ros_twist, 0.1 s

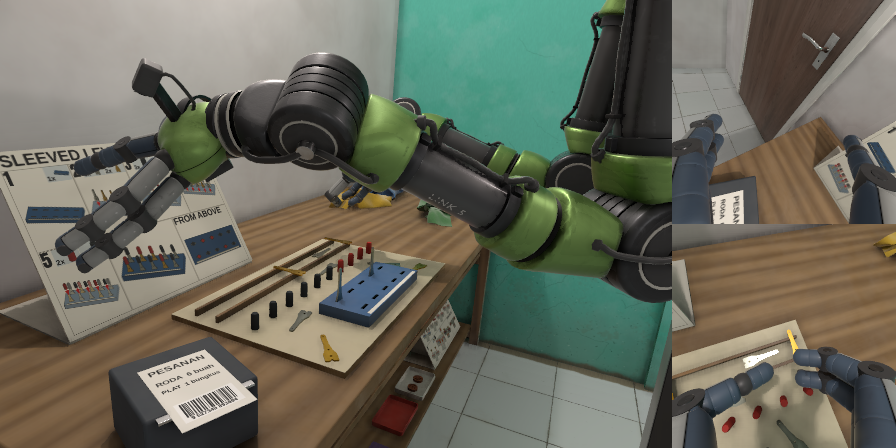R 574 -181 127, 50 -25 -83, -26 -96 13, 19, tips 0 -19 129, 12 17 131, -12 18 131. L 509 474 260, 65 56 -50, 75 -58 32, 126, tips 0 75 145, 12 -74 147, -12 -74 147. Base. Camera 109 739 364, 44 -86 -27, -88 -47 4

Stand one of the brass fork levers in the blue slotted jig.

right_twist: {linear: {x: 0.100, y: -0.080, z: -0.095}, angular: {x: 0.33, y: 0.96, z: 0.49}}
right_gripper: {position: 0.019}
right_thumb: {thumb_x: 0.000, thumb_y: 0.000, thumb_z: 0.000}
right_index: {index_x: 0.000, index_y: 0.000, index_z: 0.000}
right_middle: {middle_x: 0.000, middle_y: 0.000, middle_z: 0.000}
left_twist: {linear: {x: 0.000, y: 0.000, z: 0.000}, angular: {x: 0.00, y: 0.00, z: 0.00}}
left_gripper: {position: 0.126}
left_thumb: {thumb_x: 0.000, thumb_y: 0.000, thumb_z: 0.000}
left_index: {index_x: 0.000, index_y: 0.000, index_z: 0.000}
left_middle: {middle_x: 0.000, middle_y: 0.000, middle_z: 0.000}
cmd_vel: {linear: {x: 0.000, y: 0.000}, angular: {z: 0.00}}
